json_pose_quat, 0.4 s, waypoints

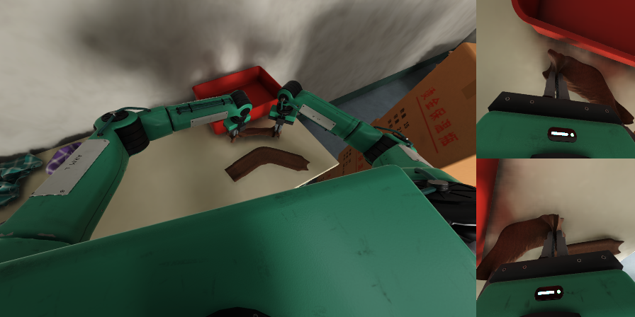R 574 -334 68, 0 0 -100, -57 -82 0, 6. L 603 -125 70, 18 7 -98, 36 -93 0, 4. Base. Head -14 60. Camera 120 -19 684, 48 -12 -87, -25 -97 0
{"right": {"position": [0.574, -0.334, 0.068], "rotation": [0.002, 0.954, -0.300, 0.002], "gripper": 0.006}, "left": {"position": [0.603, -0.125, 0.070], "rotation": [0.017, -0.979, -0.181, -0.093], "gripper": 0.004}, "base": [0.000, 0.000, 0.000], "head": [-0.249, 1.049]}

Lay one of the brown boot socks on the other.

{"right": {"position": [0.574, -0.334, 0.071], "rotation": [0.002, 0.954, -0.300, 0.001], "gripper": 0.007}, "left": {"position": [0.603, -0.125, 0.073], "gripper": 0.001}}
